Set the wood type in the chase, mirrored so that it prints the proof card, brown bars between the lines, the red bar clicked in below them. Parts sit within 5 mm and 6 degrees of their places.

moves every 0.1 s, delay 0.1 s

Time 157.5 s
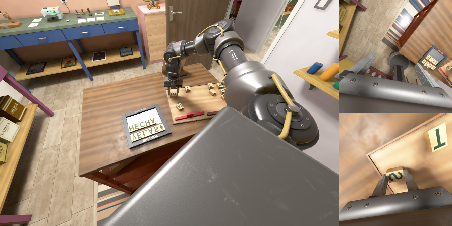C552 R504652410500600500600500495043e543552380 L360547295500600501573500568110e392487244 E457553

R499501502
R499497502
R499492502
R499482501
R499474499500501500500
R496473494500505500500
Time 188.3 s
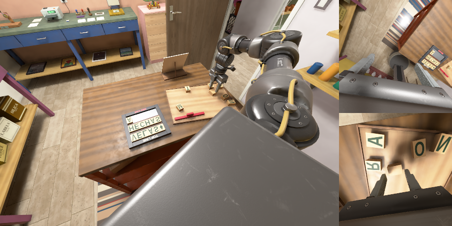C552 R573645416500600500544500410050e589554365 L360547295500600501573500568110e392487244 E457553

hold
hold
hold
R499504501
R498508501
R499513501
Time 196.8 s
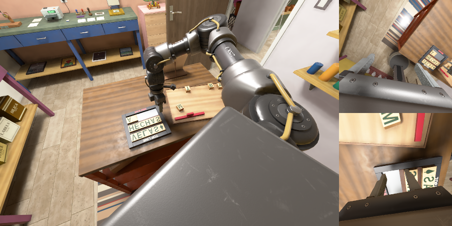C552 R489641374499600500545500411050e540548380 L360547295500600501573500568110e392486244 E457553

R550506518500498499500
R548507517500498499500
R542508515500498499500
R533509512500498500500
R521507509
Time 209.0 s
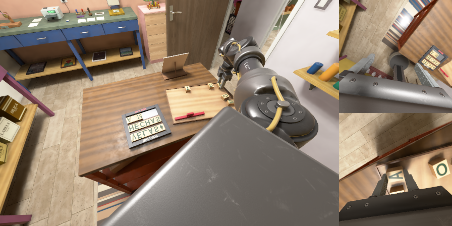C552 R590651432500600501513501401043e568564374 L360547295500600501573500568110e392487244 E457553

R500482503
R498472503500499500500
R494472500499495500500
R486479495498490500500
R476489489498482500500
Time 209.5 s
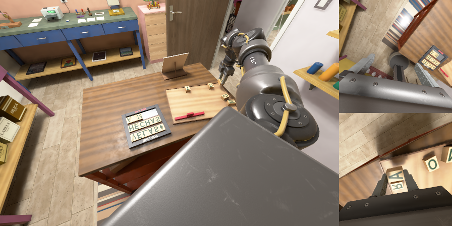C552 R588640431500600501518501402043e573554374 L360547295500600501573500568110e392487244 E457553

R467497485499475500500
R460501481500470500500
R456501480500468500500
R455501479499467500500
R455501479499466500500
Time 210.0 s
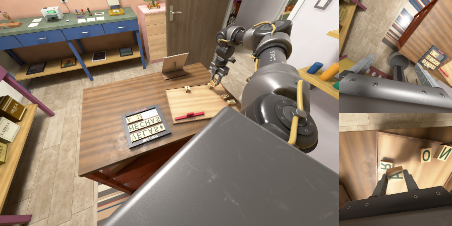C552 R569638422501600501562500421043e582548369 L360547295500600501573500568110e392487244 E457553

R455501479499466501500
R455502479499467501500
R455502478499467500500
R456502478500467500500e498493500
R456501479500467501500
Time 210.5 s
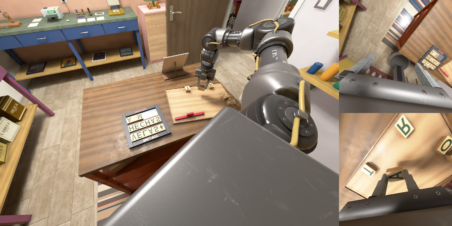C552 R544638409501600500597499477043e579546370 L360547295500600501573500568110e392487244 E457553

R455501479499466501500
R455502478499466500500
R456502479499467500500
R456501480500468500500
R456502479500467500500e481490505
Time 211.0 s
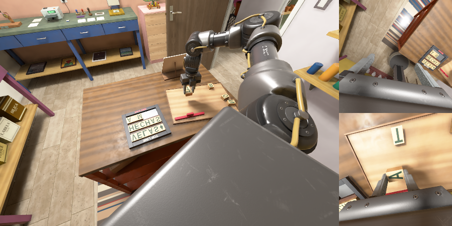C552 R523638398500600500595500532043e567544375 L360548295500600501573500568110e392487244 E457553

R455502478500467500500e478490505
R455502478499467500500
R455504479499467500500
R455506479499466500500
R456507479500467500500
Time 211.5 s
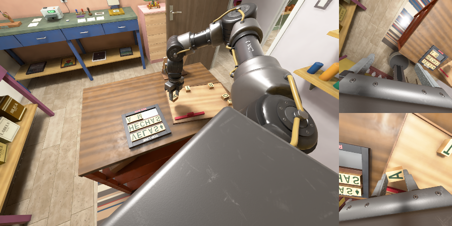C552 R500638386500600500560500580043e548541379 L360547295500600501573500568110e393486244 E457553

R455507479500467500500
R456508479500467500500e463495499
R456508479500467500500e462493497
R455508479499467500500
R457508479499468500500
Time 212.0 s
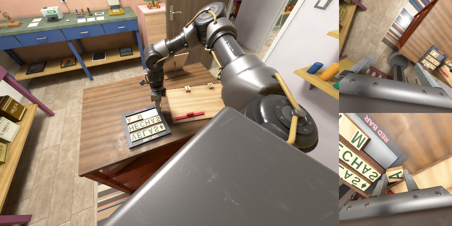C552 R477642375500600501503499600043e524541378 L360547295500600501573500568110e392487244 E457553

R462507482500472501500
R470505486500478501500
R480504492500486500500
R488503496500492500500
R495503499500496500500
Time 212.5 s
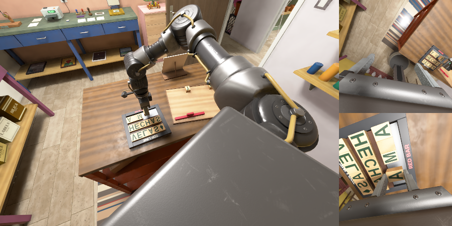C552 R462644367500600500464500593043e510542375 L360547295500600501573500568110e392486244 E457553

hold
hold
hold
hold
R500503502
R500505502
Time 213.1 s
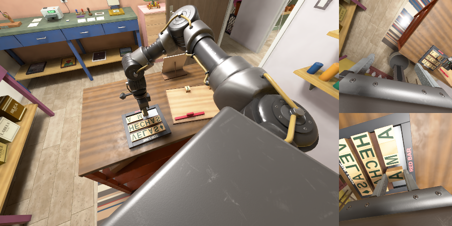C552 R461644367500600500461499592043e510542375 L360547295500600501573500568110e392486244 E457553

R499508502
R498511501
R498512501
R498512501
R497511499
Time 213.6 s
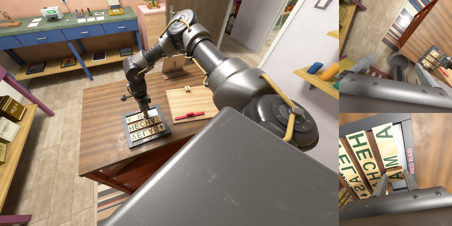C552 R461648367500600500461500592043e509546375 L360547295500600501573500568110e392486244 E457553

R496510498
R497508498
R498506499
R498504499
R499504500
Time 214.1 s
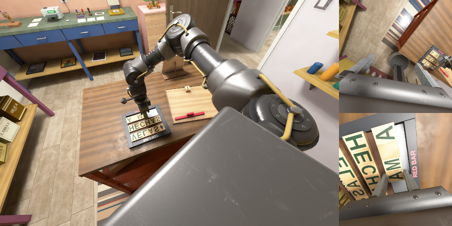C552 R460651366500600501462499592043e507548374 L360547295500600501573500568110e392486244 E457553

R499503501
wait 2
R499503501500500500510
R499502502500500500507
hold
R499501502
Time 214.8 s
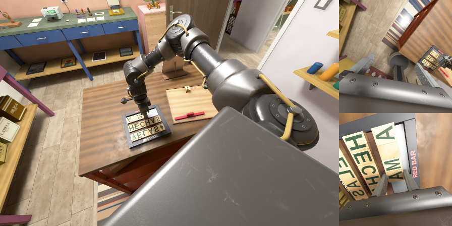C552 R460651366499600500462499592050e508548374 L360547295500600501573500568110e392487244 E457553

R499497501
R499492501
R501483502500501499500
R505477502499503499500
R515480504499506500500
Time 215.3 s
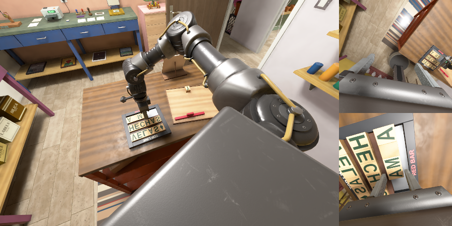C552 R461646366500600501462499593050e510543375 L360547295500600501573500568110e392486244 E457553

R526489507500510500500e535483508
R539496509500516500500
R549500511500520500500
R555502512499522500500e568505509
R556502512500523500500e570508505
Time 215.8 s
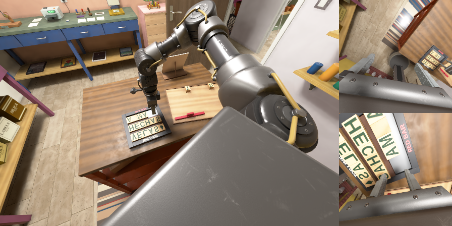C552 R480641369500600500487500599050e532541379 L360547295500600501573500568110e392486244 E457553

R558502513500523499500
R557502512500523499500
R557502512499523499500
R556502512500522500500
R557502512500523500500
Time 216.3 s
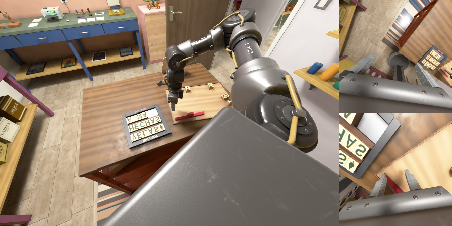C552 R510641375500600500529500596050e564545376 L360547295500600501573500568110e392487244 E457553

R557502512500523499500
R556502512500522499500
R557502512500523499500
R557502512500523500500
R557502512500523500500
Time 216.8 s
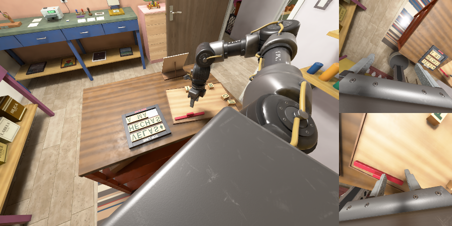C552 R540641380500600500565500576050e593550363 L360547295500600501573500568110e392487244 E457553

R557503512500523499500
R557505512500523499500
R556506512500523500500
R556507512500522500500e533506466
R556507512500522499500e526498471
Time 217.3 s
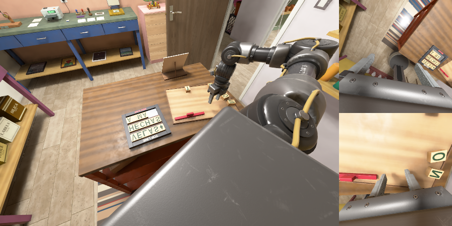C552 R573643387499600500592501539050e610556347 L360547295500600501573500568110e392487244 E457553

R555506512500522499500e522495474
R547505511500519499500
R537504508500515499500
R524504506500510500500
R513503504501506500500
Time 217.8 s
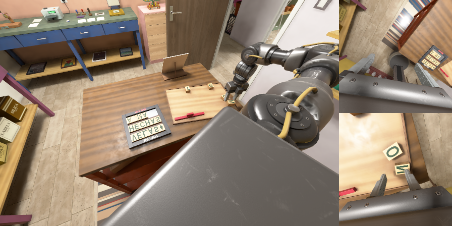C552 R595645391500600500600500510050e615555342 L360548295500600501573500568110e391487243 E457553

R505502502
R501501501
hold
hold
hold
R499505501
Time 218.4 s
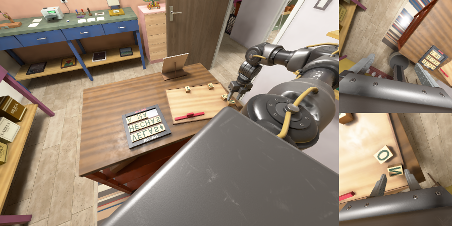C552 R597645391500600501600500507050e615555341 L360548295500600501573500568110e392487243 E457553

R499508501
R499513501
R499517501
R500516501
R500511501500500500487
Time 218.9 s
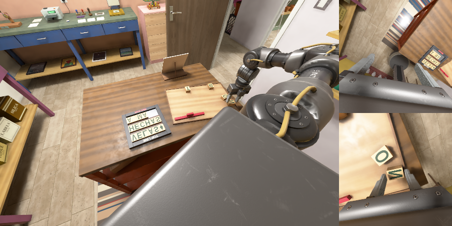C552 R597651391500600500600500507050e614555343 L360548295500600501573500568110e392487243 E457553

R499506501
R499502501
hold
hold
R499502501499500500491
R499501501
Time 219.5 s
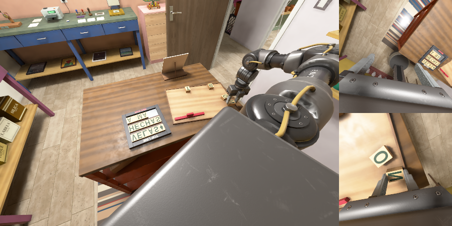C552 R597652391500600500600500507043e614555343 L360548295500600501573500568110e392487243 E457553

R499498501
R499492501
R499481501
R497472500500499500500
R491472499500496500500
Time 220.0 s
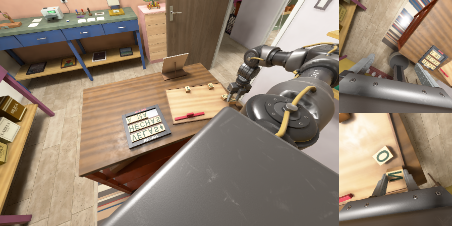C552 R597644391500600500600500507043e615554341 L360548295500600501573500568110e392487243 E457553

R482479498500493499500
R468489496500488499500
R457497494499483500500
R449501493499479500500
R445502492500477500500
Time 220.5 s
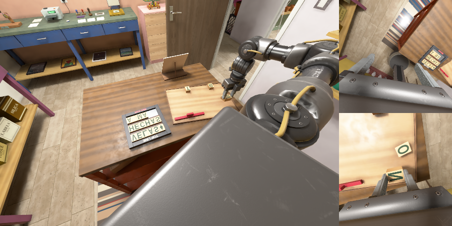C552 R580638388501600500595499531043e612553345 L360548295500600501573500568110e392487243 E457553

R443502491500476501500
R443501491499476501500
R442501491499476500500
R443501492500477500500
R442502492500476500500
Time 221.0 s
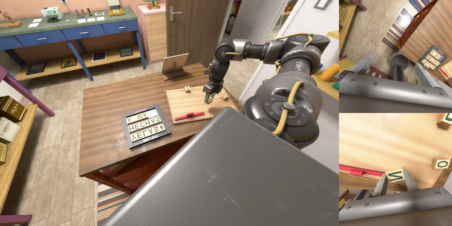C552 R550638383501600500573499568043e598554359 L360548295500600501573500568110e392487243 E457553

R443502492499476500500
R443501491499476500500
R444501491500477501500e464494520 Le500491485
R443502491500476501500e459485520 Le501491485
R443502492500477500500e453480518
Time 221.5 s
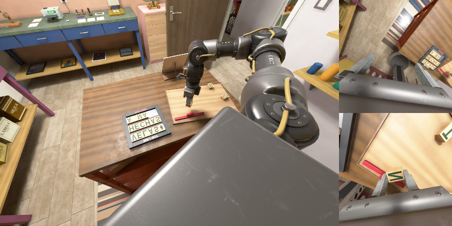C552 R521638378500600500537500593043e574552373 L360548295500600501573500568110e392486243 E457553

R444504492500477500500e453486515
R443506492500477500500
R443508492499476500500
R443509492500476500500
R443510492500476501500
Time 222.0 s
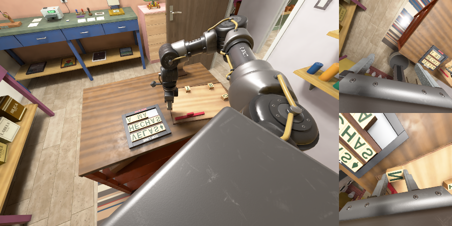C552 R491640374501600500495500600043e544549380 L360547295500600501573500568110e392486243 E457553

R446509492500478501500
R453508493500481500500
R461507494500484500500e467496496
R474505497500490500500
R486504499500495500500
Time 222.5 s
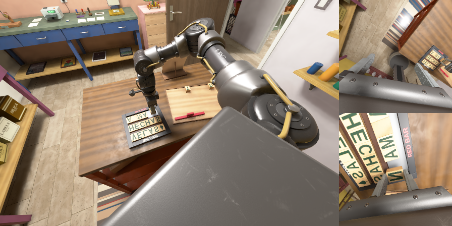C552 R469644370501600500463500593043e522550378 L360547295500600501573500568110e393486244 E457553

R494503501500498501500
hold
hold
hold
hold
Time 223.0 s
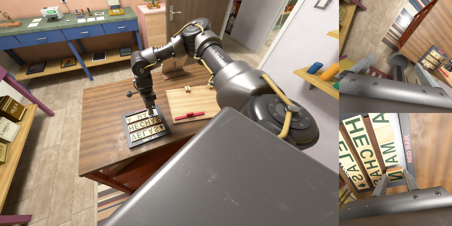C552 R468644370499600500462499592043e521551378 L360547295500600501573500568110e392486243 E457553

R499503501
R500505501
R500508501
R499510502
R498512501
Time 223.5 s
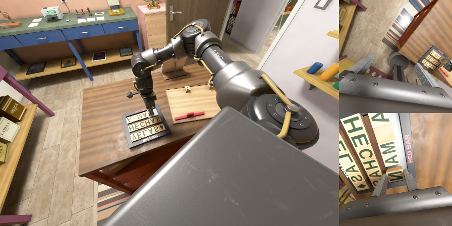C552 R468646370500600500462500593043e520552378 L360547295500600501573500568110e392486244 E457553

R498512501
R497511499
R496510498
R497508498
R498506499
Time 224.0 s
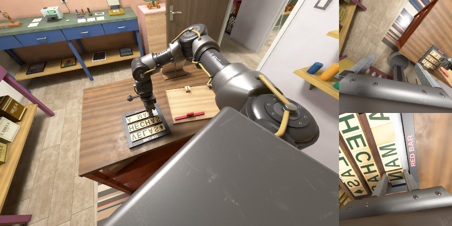C552 R467651369500600500462500593043e519555378 L360547295500600501573500568110e392486244 E457553

R498505500
R499504500
hold
hold
R499503501499500499510
R499503501500500499507
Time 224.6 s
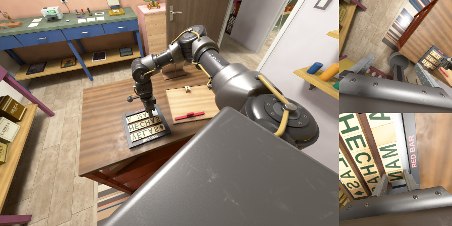C552 R467651369499600500462499593043e518556377 L360547295500600501573500568110e392486244 E457553

hold
R499501502
R499497502
R500492502
R501483501
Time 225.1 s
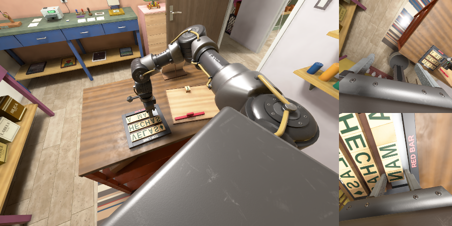C552 R467650369500600501462499592050e519555378 L360547295500600501573500568110e392486243 E457553

R504476502499502500500
R513480505499505500500
R524489509500509500500
R535497512500512500500
R544500515500515500500
